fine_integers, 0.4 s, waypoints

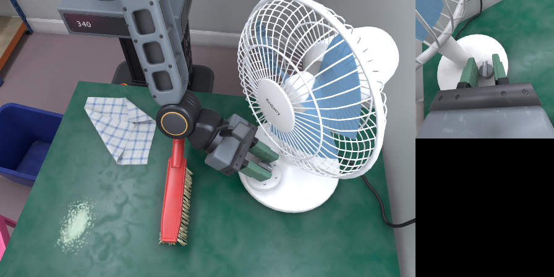R 512 418 817, 24 88 -42, 96 -29 -6, 30. Camera 797 361 1380, -50 -9 -86, -14 99 -2
51219,41753,81671,-17809,-12732,-10906,3033

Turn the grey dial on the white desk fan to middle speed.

51256,41734,81742,-19229,-10027,-12935,2100
